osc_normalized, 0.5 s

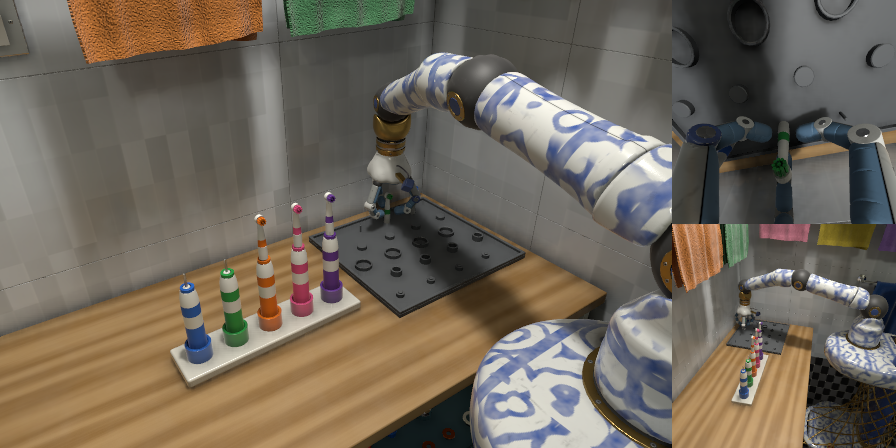R 699 -159 33, 6 -3 -100, 72 69 2, 30, tips 0 -23 132, 20 12 132, -20 12 133. Base. Camera -53 477 567, 72 -48 -50, -56 -83 -2

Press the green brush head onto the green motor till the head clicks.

[0.001, 0.001, -0.078, 0.000, 0.000, 0.000, 0.63, 0.000, 0.024, 0.001, -0.013, -0.006, 0.003, 0.013, -0.006, 0.000, 0.000, 0.000, 0.000]
